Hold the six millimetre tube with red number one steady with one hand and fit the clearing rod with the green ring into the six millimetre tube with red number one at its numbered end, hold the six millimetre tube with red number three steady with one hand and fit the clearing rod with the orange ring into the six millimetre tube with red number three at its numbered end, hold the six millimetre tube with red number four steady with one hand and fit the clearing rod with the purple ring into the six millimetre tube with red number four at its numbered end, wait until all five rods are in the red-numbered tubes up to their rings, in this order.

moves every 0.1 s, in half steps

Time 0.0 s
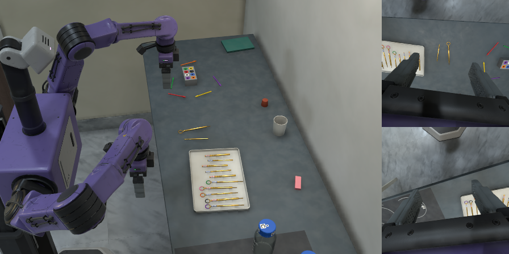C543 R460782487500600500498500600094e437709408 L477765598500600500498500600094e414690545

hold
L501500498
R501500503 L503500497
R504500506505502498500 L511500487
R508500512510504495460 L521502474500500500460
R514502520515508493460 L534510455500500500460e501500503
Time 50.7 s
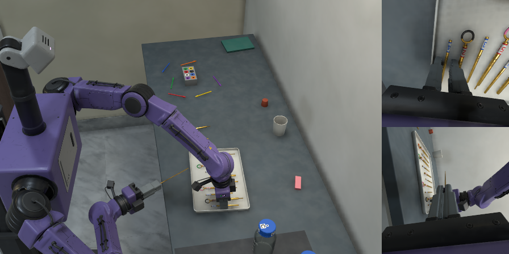C543 R471815513581500559500400501003e444788403 L528838507510599500495500600017e456744542

L499474502
L497464520
L496464544500498504500
L493476581499498508500e503462559
L491490610500496511500e507470573
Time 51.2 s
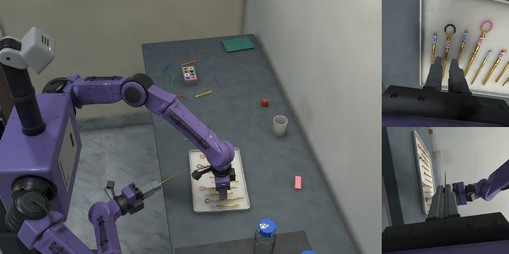C543 R471815513581500559500400500003e444788403 L527832514509600500495500600017e456737547

L490498629500496511500
L488500628500496513500
L489500607
R500500500 L492500578499498508500
L495498541
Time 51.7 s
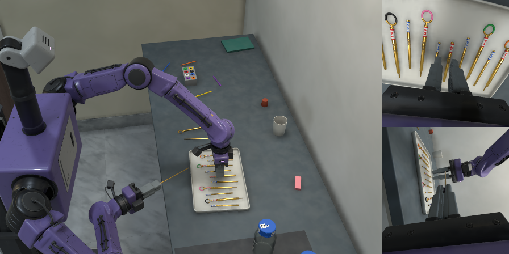C543 R471815513581500559500400501003e444788403 L525832539501600500492501600017e456732563

L498500516
hold
L500500500
hold
L500500500
L503508499
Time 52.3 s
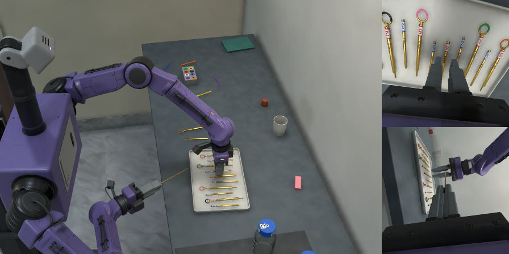C543 R471815513581500559500400501003e444788403 L525832542500600500492500600017e457732564

L507518498
L511530500502500501500
L513536500
L510530502
L506520502
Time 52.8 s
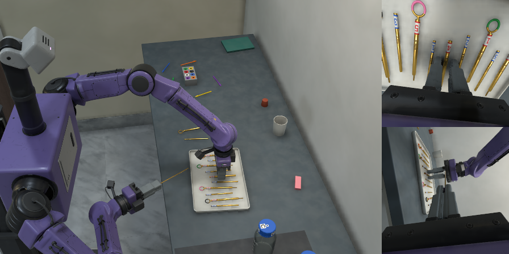C543 R471815513581500559500400501003e444788403 L527838542499600500492499600017e458739563

hold
L500502500
hold
L501500498500500500483
L500500500
L500500500
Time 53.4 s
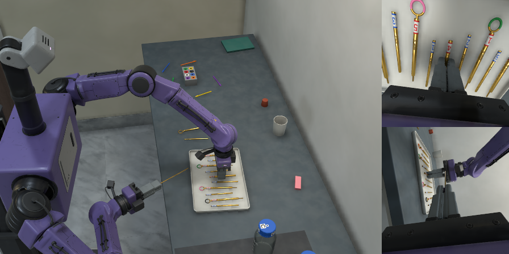C543 R471815513581500559500400501003e444788403 L527839542500600500492499600006e459740562

hold
L500498500
L500490500
L500480500
L498460499500498500500
L494442500500496500500
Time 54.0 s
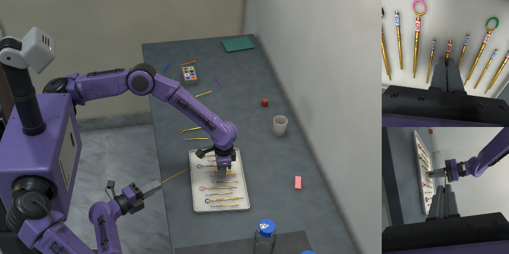C543 R471815513581500559500400501003e444788403 L527836542500600500492500600006e458738563

L481428499500486500500
L468424499500476500500
L456426496500466500500
L450432496499460502500e462422505
L446448495499456502500e464434504
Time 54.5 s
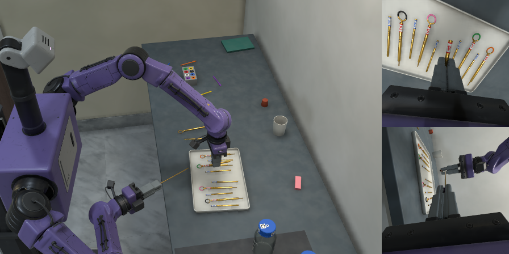C543 R471815513581500559500400500003e444788403 L520819541501600500473500596006e452721563

L446468497499456502500e467444498
L446486497499458502500
L450496496499460502500
L463500497499468502500
L475500497500480500500
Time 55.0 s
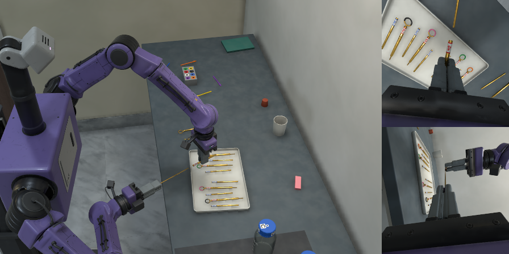C543 R471815513581500559500400500003e444788403 L509815540500600500444500583006e445710562

hold
L496500500500496500500
hold
hold
hold
R501498503
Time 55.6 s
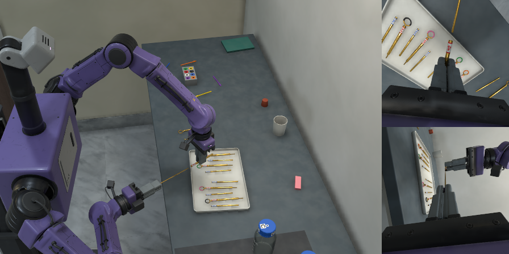C543 R471815513581500559500400501003e444788403 L508815540500600500440500580006e444709561

R505496504
R510496508
R515498512
R522500517
R530500522
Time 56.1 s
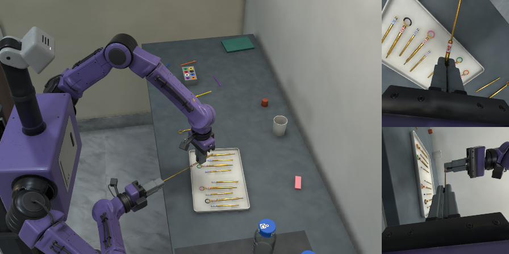C543 R474814516581500559500400500003e445787405 L508815540500600500440500580006e444709561

R550500536
R568500551e527496547
R584500561e530494556
R585500564e528494557
R577498557
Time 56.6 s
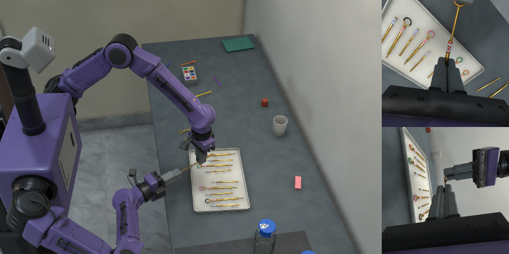C543 R491814528581500559499400500003e451786415 L508815540500600500440500580006e444709561

R565498548
R542500531
R522500515
R505500504
hold
hold
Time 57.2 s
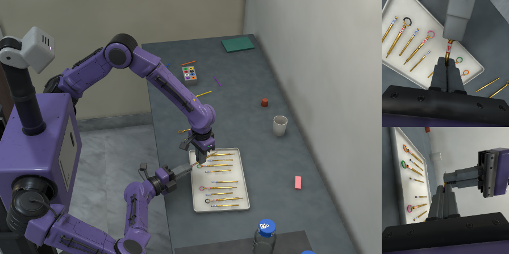C543 R498814533581500559500400501003e454785422 L508815540500600500440500580006e444709561

R500500500500500500523
hold
hold
hold
R493500495 L501502498499504504500
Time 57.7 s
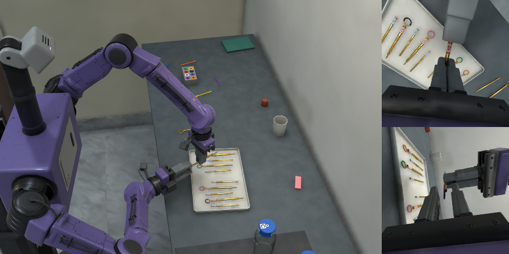C543 R498814533581500559500400501026e454785422 L508815540500600500441500580006e444709561

R485500488 L505506498494508511500
R474502479 L513510499488514519500
R463502473 L523512500485522522500
R456502469502500501500 L533510502488532521500
R452502463 L544508504493540512500
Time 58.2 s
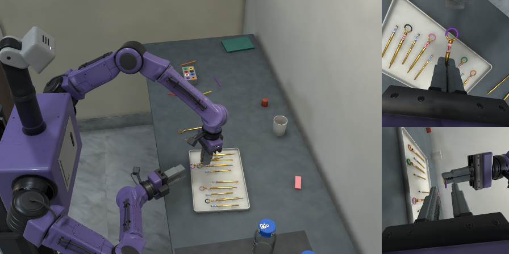C543 R492815529581500559500400500026e452785418 L511817540487599493452499587006e450719566

R457500467 L550510504496544505500
R470500478 L554522505500544500500
R486500491 L552540505501542498500
R496500499 L549556506501540498500
R500500500 L539568504500530494500
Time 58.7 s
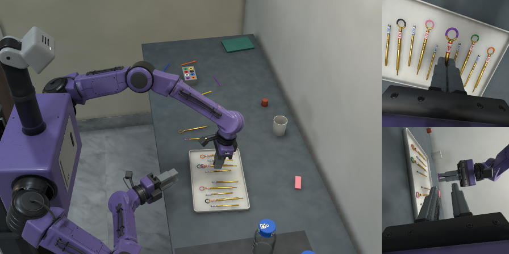C543 R486815524581500559500400500026e451786413 L522823541482598497483500599006e458736563

L526572504501518485500
L516566502503508475500
L510556502502504471500
L506540500503502475500
L503524499501500485500
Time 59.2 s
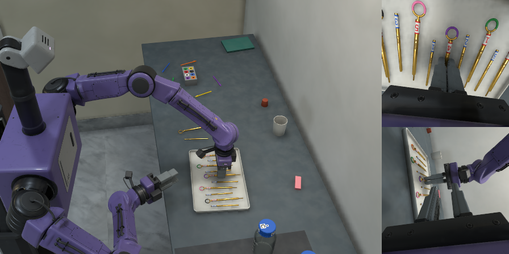C543 R486815524581500559500400500026e451786413 L527838542498600500492500600006e459740562

L503510499
hold
hold
hold
L498500499501500498511
hold
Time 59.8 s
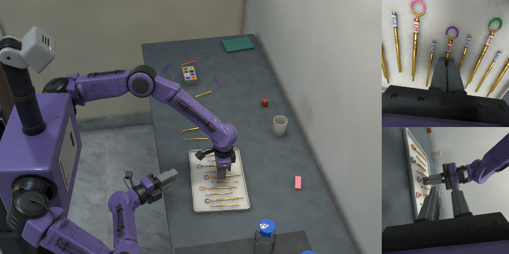C543 R486815524581500559500400500026e451786413 L527839541500600500492500600006e459740562

hold
hold
hold
hold
R500500500500500500540 L500496500
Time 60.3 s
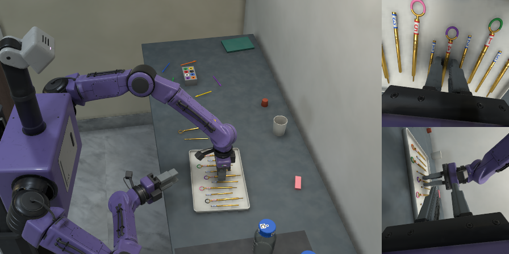C543 R486815524581500559500400500027e451786413 L527839541500600500492500600017e458739562

R500500500500500500540 L500484500
R500500500500500500540 L499466502
R500500500500500500528 L492438503
L482414508500500500540e478432524
L459400519499500502540
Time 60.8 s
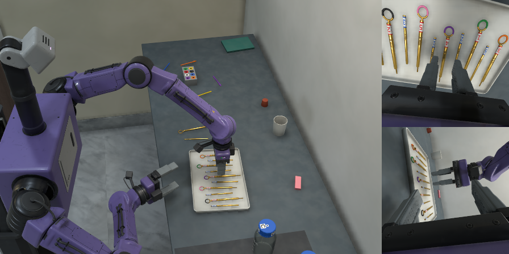C543 R486815524581500559500400500094e451786413 L526829542501600500492500600028e456731563

L437398532499500502540
L421408539499500502537
L419424540
L430454533
L447478527
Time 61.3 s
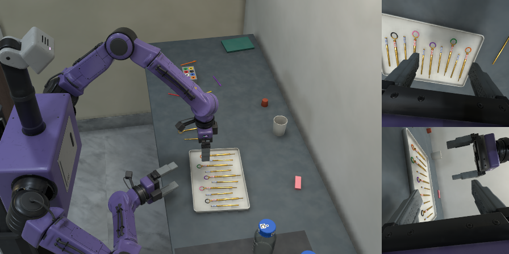C543 R485815524581500559500400500094e451786413 L509810550501600500492500600094e443710573

R500500500 L470496517
hold
L497502501
hold
hold
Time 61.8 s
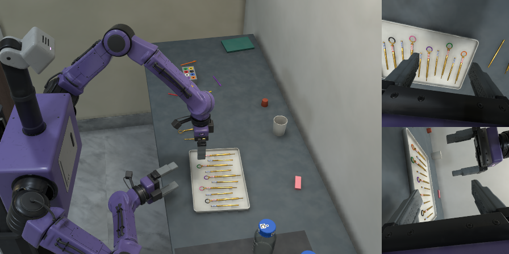C543 R486815524581500559500400500094e451786413 L507810551500600500492500600094e441708574

hold
hold
hold
hold
hold
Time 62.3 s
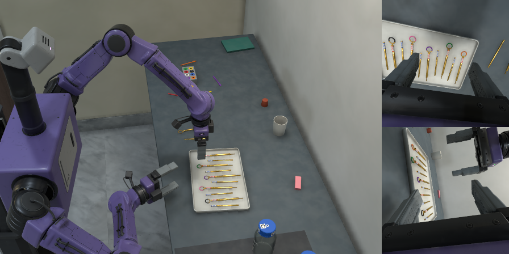C543 R486815524581500559500400500094e451786413 L507810551500600500492500600094e441708574

hold
hold
hold
hold
hold
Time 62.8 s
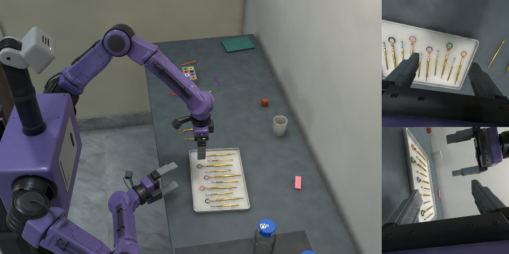C543 R486815524581500559500400500094e451786413 L507810551500600500492500600094e441708574

done
